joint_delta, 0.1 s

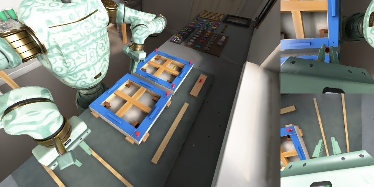R joints 121 66 -106 105 120 -97 68, 526 -361 159, 21 -1 -98, 1 -100 2, 27. L joints 85 42 -73 132 123 -107 16, 362 98 107, -6 -24 -97, -96 27 -1, 13. Torso joints 255. Base. Camera 720 -350 562, -36 54 -76, 82 57 1

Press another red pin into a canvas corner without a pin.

L493471487527506494471487 B500500500
